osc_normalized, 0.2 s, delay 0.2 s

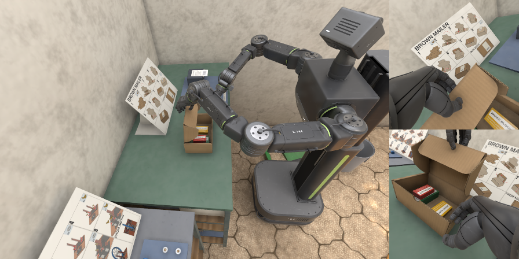R 525 -113 90, -8 41 -91, 97 24 2, 30, tips 12 18 104, 18 61 105, 3 60 105, -11 61 102, -23 63 92. L 647 -9 206, -7 -18 -98, -95 32 1, 18, tips 14 -31 101, 17 -60 105, 4 -63 104, -10 -70 102, -22 -68 93. Base. Camera 486 679 844, 14 -65 -75, -99 -9 -10

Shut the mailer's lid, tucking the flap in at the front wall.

[0.000, 0.000, 0.000, 0.000, 0.000, 0.000, 0.30, 0.000, 0.000, 0.000, 0.000, 0.000, 0.000, 0.000, 0.000, 0.000, 0.000, 0.000, 0.000, 0.000, 0.000, 0.000, -0.107, 0.000, -0.072, -0.057, -0.201, -0.006, -0.50, -0.002, 0.017, -0.005, 0.001, -0.012, -0.001, 0.000, 0.000, 0.000, 0.000, 0.000, 0.000, 0.006, -0.001, 0.000, 0.000, 0.000, 0.000]
